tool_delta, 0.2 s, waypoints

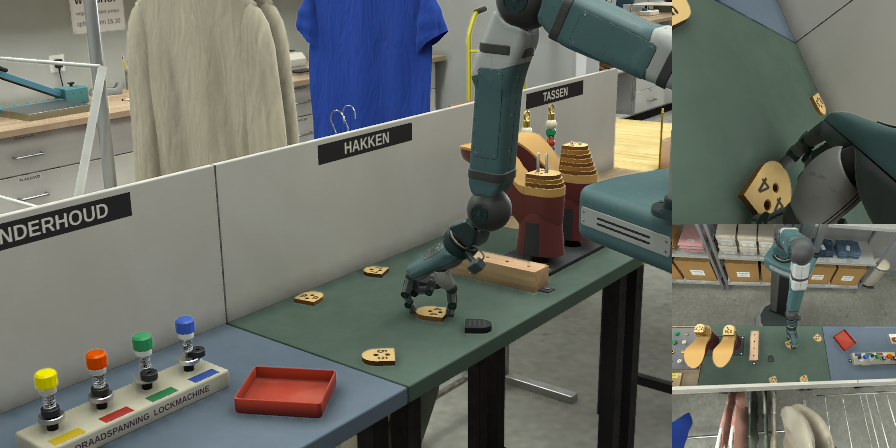R 148 624 1585, 7 97 22, -95 0 33, 36, tips 15 10 124, 15 79 125, 6 44 69. Base. Camera 1440, -1 28 96, 100 4 0

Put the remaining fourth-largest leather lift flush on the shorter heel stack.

R499501500504532546485t500503500i500496500m500500501 B500500500
